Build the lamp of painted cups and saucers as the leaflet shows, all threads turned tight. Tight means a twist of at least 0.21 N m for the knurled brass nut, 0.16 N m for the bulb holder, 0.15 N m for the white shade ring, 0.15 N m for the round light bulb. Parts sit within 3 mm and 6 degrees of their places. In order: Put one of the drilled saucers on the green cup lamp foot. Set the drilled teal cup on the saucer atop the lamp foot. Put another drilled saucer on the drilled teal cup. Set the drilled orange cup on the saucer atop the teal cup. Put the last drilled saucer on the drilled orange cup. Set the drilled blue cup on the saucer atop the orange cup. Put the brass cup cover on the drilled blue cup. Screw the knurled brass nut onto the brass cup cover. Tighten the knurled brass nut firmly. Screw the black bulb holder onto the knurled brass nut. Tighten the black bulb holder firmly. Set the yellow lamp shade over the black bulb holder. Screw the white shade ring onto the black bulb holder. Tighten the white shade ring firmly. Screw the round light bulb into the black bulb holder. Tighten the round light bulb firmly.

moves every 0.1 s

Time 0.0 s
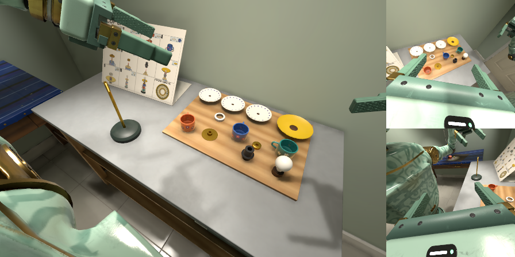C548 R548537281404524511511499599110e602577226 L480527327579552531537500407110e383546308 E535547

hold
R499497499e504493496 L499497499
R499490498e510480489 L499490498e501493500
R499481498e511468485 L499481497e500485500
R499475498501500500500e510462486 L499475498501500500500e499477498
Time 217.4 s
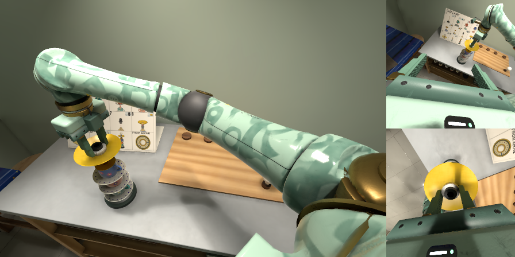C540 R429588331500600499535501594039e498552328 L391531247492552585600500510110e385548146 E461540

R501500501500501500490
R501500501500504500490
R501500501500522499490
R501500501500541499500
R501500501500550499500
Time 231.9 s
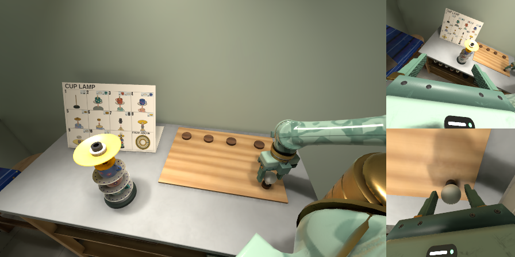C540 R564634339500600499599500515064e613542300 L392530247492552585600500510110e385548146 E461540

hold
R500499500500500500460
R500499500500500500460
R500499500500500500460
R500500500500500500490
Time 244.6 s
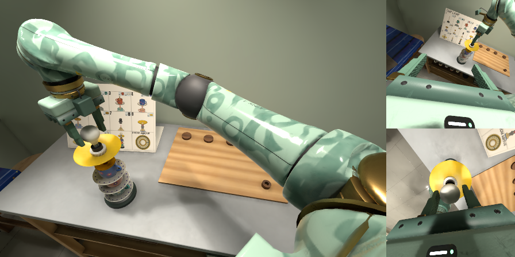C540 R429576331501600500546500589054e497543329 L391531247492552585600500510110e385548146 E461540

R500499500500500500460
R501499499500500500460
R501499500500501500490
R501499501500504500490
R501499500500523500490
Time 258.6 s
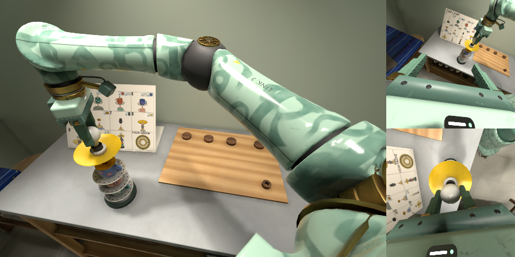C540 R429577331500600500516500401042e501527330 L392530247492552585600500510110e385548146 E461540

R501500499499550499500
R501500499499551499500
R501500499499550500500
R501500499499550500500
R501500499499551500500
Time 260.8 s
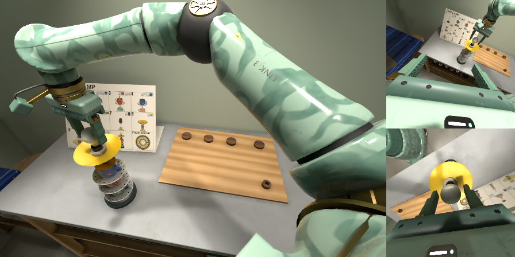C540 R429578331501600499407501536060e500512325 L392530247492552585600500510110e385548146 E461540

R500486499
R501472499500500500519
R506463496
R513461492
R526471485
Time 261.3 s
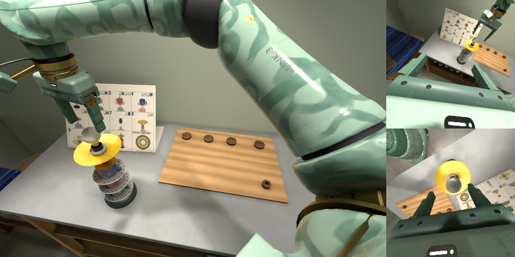C540 R431563330500600500407500537079e504504323 L392530247492552585600500510110e385548146 E461540

R538485478
R543492475
R542494475
R534496480
R523497486
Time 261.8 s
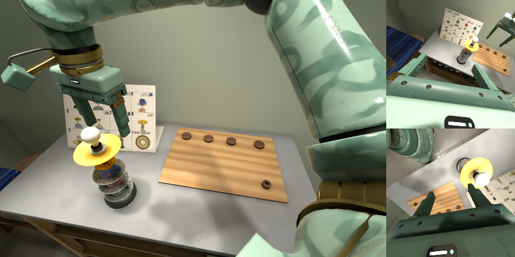C540 R452558318500600500407500537079e524494327 L391530247492552585600500510110e385548146 E461540

R512498493
R504500497
hold
hold
hold
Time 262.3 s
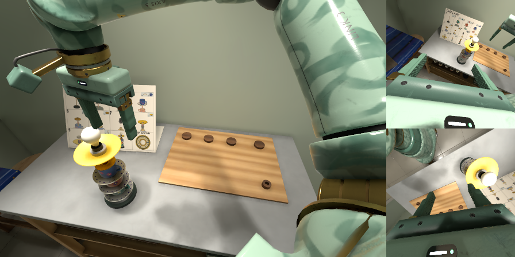C540 R455557316501600500407501537079e526494327 L392530247492552585600500510110e385548146 E461540

hold
hold
hold
hold
hold
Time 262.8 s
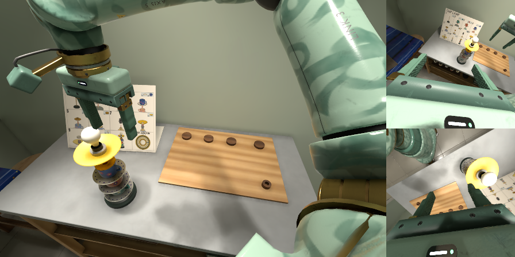C540 R455557316501600499407501537079e526494327 L392530247492552585600500510110e385548146 E461540

hold
hold
hold
hold
hold
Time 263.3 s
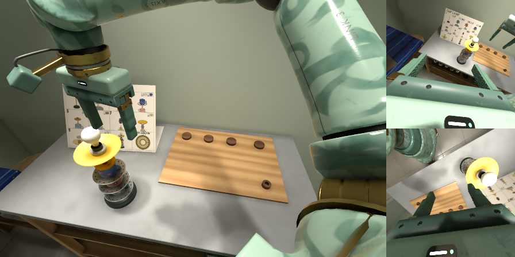C540 R455557316501600499407501537079e526494327 L392530247492552585600500510110e385548146 E461540

done
